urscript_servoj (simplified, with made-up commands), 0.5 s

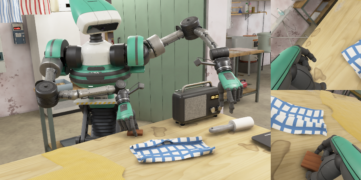R joints 70 -2 -99 111 -158 92 -59, 293 204 895, 1 34 -94, 100 -3 0, 32, tips 15 12 124, 15 75 125, 6 43 74, -10 40 66, -22 39 60. L joints 35 120 -48 105 107 -36 9, 397 571 1037, -1 0 -100, -97 -25 1, 39, tips 15 -10 125, 15 -84 125, 6 -43 74, -10 -40 66, -21 -39 60. Torso joints 284. Camera 1465 299 1396, -96 -7 -25, -7 100 -4
right: servoj([1.2173, -0.0282, -1.7286, 1.9345, -2.7495, 1.6120, -1.0295])
right: rq_move(169)
right: set_thumb([0.015, 0.012, 0.124])
right: set_index([0.015, 0.075, 0.125])
right: set_middle([0.006, 0.043, 0.074])
right: set_ring([-0.010, 0.040, 0.066])
right: set_little([-0.022, 0.039, 0.060])
left: servoj([0.6193, 2.0971, -0.8370, 1.8240, 1.8627, -0.6206, 0.1653])
left: rq_move(150)
left: set_thumb([0.015, -0.010, 0.125])
left: set_index([0.015, -0.084, 0.125])
left: set_middle([0.006, -0.043, 0.074])
left: set_ring([-0.010, -0.040, 0.066])
left: set_little([-0.021, -0.039, 0.060])
set_torso([0.284])

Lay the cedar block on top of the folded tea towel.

right: servoj([1.2173, -0.0286, -1.7304, 1.9329, -2.7515, 1.6112, -1.0293])
right: rq_move(219)
right: set_thumb([0.015, 0.021, 0.124])
right: set_index([0.016, 0.066, 0.124])
right: set_ring([-0.010, 0.040, 0.065])
right: set_little([-0.022, 0.039, 0.059])
left: servoj([0.6187, 2.0962, -0.8362, 1.8230, 1.8625, -0.6212, 0.1652])
left: rq_move(151)
left: set_index([0.015, -0.085, 0.125])
left: set_middle([0.006, -0.044, 0.074])
left: set_ring([-0.010, -0.040, 0.065])
left: set_little([-0.021, -0.039, 0.059])
